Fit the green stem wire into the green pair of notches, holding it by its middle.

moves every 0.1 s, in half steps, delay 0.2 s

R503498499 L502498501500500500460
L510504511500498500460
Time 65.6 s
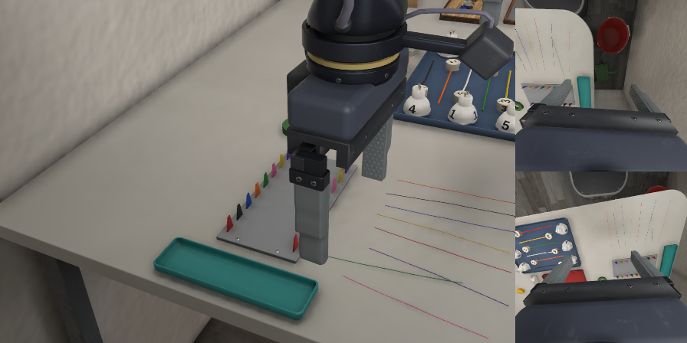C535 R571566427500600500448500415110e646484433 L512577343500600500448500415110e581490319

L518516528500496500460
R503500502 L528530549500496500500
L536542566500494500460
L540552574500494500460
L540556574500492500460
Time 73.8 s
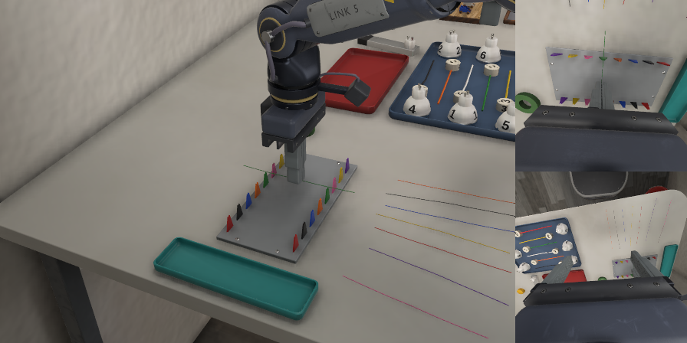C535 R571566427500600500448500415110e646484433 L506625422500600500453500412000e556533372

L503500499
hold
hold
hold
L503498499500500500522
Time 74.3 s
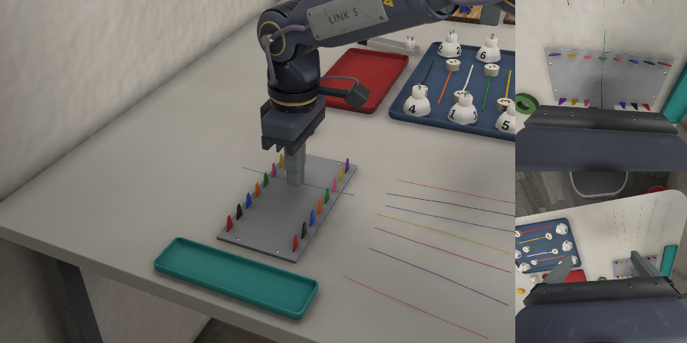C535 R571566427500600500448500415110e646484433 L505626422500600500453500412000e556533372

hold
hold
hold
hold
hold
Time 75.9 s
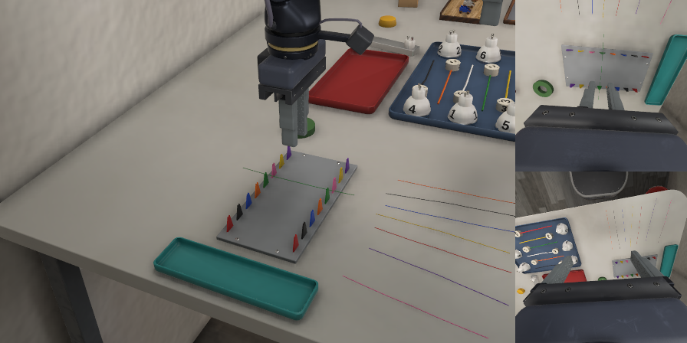C535 R571566427500600500448500415110e646484433 L505607422500600500453500412022e559524369

hold
hold
hold
hold
hold
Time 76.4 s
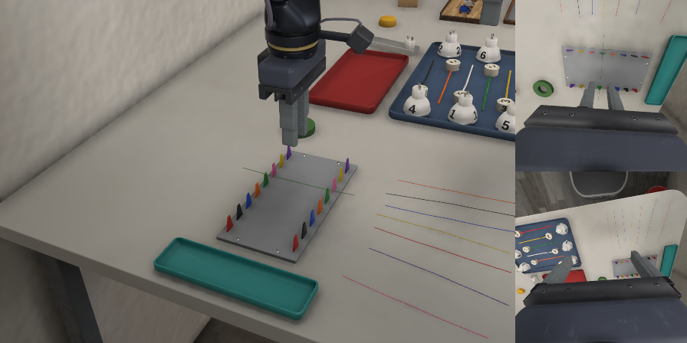C535 R571566427500600500448500415110e646484433 L505607422500600500453500412022e559524369

hold
hold
hold
hold
hold
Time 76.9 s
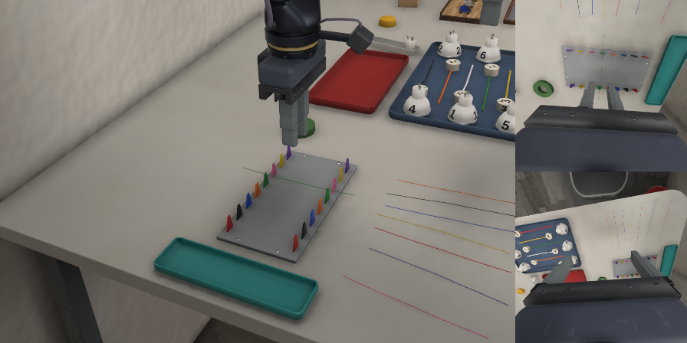C535 R571566427500600500448500415110e646484433 L505607422500600500453500412022e559524369

done
